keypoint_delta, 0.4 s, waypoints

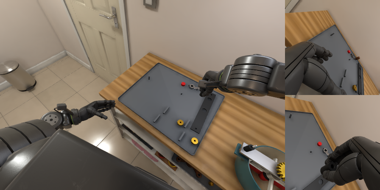R 224 361 279, 0 100 0, 17 0 99, 10, tips 13 27 105, 20 49 106, 5 49 105, -8 35 48, -18 35 43. L -140 461 261, 99 3 -12, -10 -36 -93, 81, tips 13 10 103, 18 -89 104, 3 -90 105, -11 -90 102, -24 -88 86. Base. Camera 587, 0 81 59, 100 0 0

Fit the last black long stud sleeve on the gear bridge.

R499500500500500510496500490t501510497i499495498m500495498r500500500l500500500 L498500502 B494478490
